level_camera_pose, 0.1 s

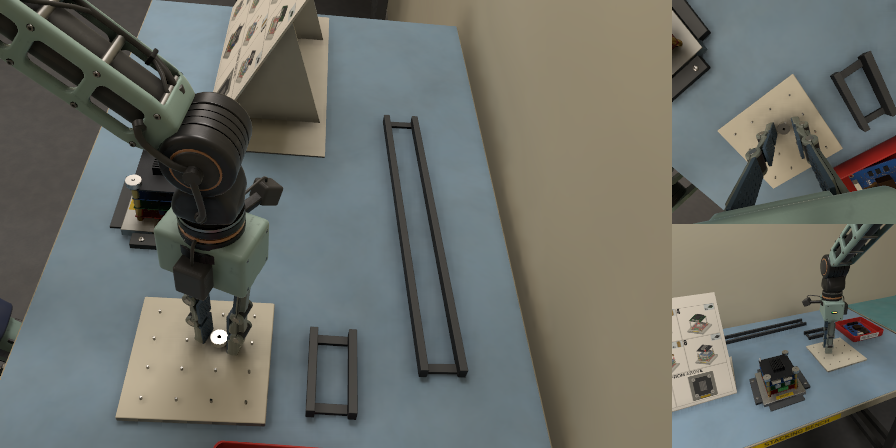R -76 643 419, 0 100 0, 93 0 -35, 28. Base. Camera 675, 7 73 68, 100 -9 0
R481661355500600500593500465028 B500500500

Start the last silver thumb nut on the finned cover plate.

R481661355500600500594500465009
